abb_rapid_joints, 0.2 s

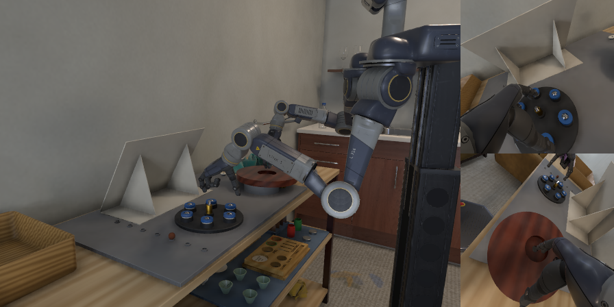R joints 83 58 -81 94 76 -87 -55, 399 -360 119, -12 -22 -97, 46 85 -25, 96, tips 15 -11 123, 24 105 125, 6 105 125, -10 40 66, -22 39 59. L joints 28 25 -37 95 28 -77 7, 527 116 117, -6 -26 -96, -98 22 0, 96, tips 15 11 123, 24 -104 124, 6 -105 125, -9 -41 66, -22 -39 59. Torso joints 650. Base. Camera 269 1132 455, 22 -96 -20, -97 -22 1
T_ROB_R: MoveAbsJ [83.1,57.7,-80.8,93.8,76.4,-87.0,-55.3], vmax, fine, tool0;
T_ROB_R: g_MoveTo 96.0;
T_ROB_R: Set_thumb [15.5,-10.6,123.4];
T_ROB_R: Set_index [23.5,104.7,124.7];
T_ROB_R: Set_middle [6.3,105.4,125.4];
T_ROB_R: Set_ring [-9.6,39.9,65.8];
T_ROB_R: Set_little [-21.5,38.8,59.4];
T_ROB_L: MoveAbsJ [28.2,24.7,-36.9,95.4,28.4,-76.8,6.8], vmax, fine, tool0;
T_ROB_L: g_MoveTo 96.0;
T_ROB_L: Set_thumb [15.5,10.6,123.2];
T_ROB_L: Set_index [23.8,-104.3,124.5];
T_ROB_L: Set_middle [6.3,-105.1,125.2];
T_ROB_L: Set_ring [-9.5,-40.5,66.4];
T_ROB_L: Set_little [-21.6,-38.9,59.4];
Set_torso [650.4];
Set_base [0.0,0.0,0.0];

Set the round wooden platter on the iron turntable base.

T_ROB_R: MoveAbsJ [93.0,51.6,-79.6,95.1,80.8,-84.4,-60.0], vmax, fine, tool0;
T_ROB_R: Set_thumb [15.4,-10.5,123.5];
T_ROB_R: Set_index [23.5,104.3,124.8];
T_ROB_R: Set_middle [6.3,104.6,125.5];
T_ROB_R: Set_ring [-9.6,39.9,65.7];
T_ROB_R: Set_little [-21.4,38.7,59.3];
T_ROB_L: MoveAbsJ [24.1,25.3,-40.5,95.8,30.6,-75.9,2.0], vmax, fine, tool0;
T_ROB_L: Set_thumb [15.4,10.5,123.2];
T_ROB_L: Set_index [23.8,-104.5,124.4];
T_ROB_L: Set_middle [6.3,-104.0,125.2];
T_ROB_L: Set_ring [-9.5,-40.6,66.5];
T_ROB_L: Set_little [-21.4,-38.8,59.4];
